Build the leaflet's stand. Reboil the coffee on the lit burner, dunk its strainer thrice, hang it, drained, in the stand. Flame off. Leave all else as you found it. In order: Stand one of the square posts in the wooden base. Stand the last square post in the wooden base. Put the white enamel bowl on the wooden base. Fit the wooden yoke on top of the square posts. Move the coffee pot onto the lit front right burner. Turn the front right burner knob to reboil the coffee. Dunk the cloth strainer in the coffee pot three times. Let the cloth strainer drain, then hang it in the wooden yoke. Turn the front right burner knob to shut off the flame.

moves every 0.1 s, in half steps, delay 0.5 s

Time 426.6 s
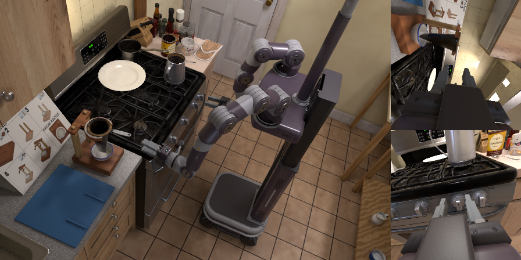C550 R564861619410518539540502592044e602784595 L482799479412502548498400500036e557737469

hold
hold
hold
hold
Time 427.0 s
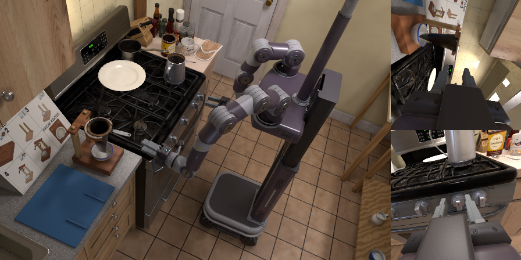C550 R564861619410518539540502592044e602784595 L482799479412502548498400500036e557737469

done
